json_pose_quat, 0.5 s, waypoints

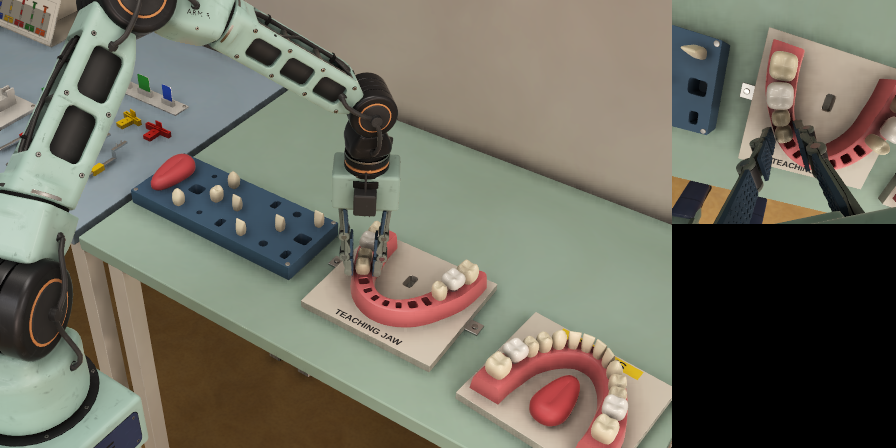R 549 -109 67, 0 0 -100, 53 -85 0, 29. Base. Camera -326 -671 1002, 63 44 -64, 58 -81 1
{"arm": {"position": [0.549, -0.109, 0.067], "rotation": [0.000, 0.961, 0.276, 0.000], "gripper": 0.029}, "base": [0.000, 0.000, 0.000]}

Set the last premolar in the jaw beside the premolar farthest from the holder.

{"arm": {"position": [0.550, -0.098, 0.101]}}
